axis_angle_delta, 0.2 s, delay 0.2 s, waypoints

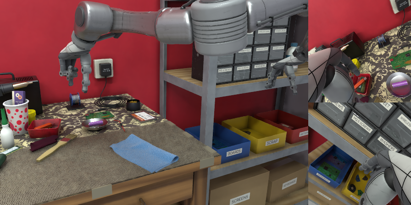R 337 18 841, 0 0 -100, 100 0 0, 104, tips 9 -10 133, 25 112 135, 7 113 135, -11 113 131. L 429 798 926, 5 2 -100, -94 -34 -5, 43, tips 12 -10 134, 16 -91 135, 7 -47 80, -11 -43 71. Camera -456 985 1148, 85 -43 -30, -45 -89 0

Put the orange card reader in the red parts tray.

right position: 0.0 0.0 0.1; rotation: 0.54 -0.76 -0.35 0.1
left position: 0.1 0.1 -0.1; gripper: 4.2; thumb: 0.0 -0.1 -0.1; index: 0.0 0.0 0.0; middle: 0.0 0.0 -0.1; ring: 0.0 0.0 0.0
